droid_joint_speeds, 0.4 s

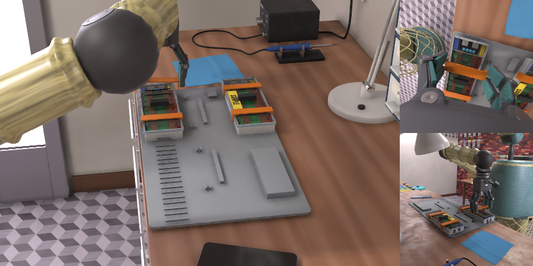R joints 114 0 82 90 -63 -84 -5, 596 286 73, -5 -1 -100, 100 2 -5, 86. Torso joints 492. Camera 619 -1033 713, 4 86 -51, 100 -6 -2

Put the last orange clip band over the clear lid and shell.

[-0.02, -0.05, -0.01, -0.03, -0.01, 0.00, -0.10, 0.32, 0.000]
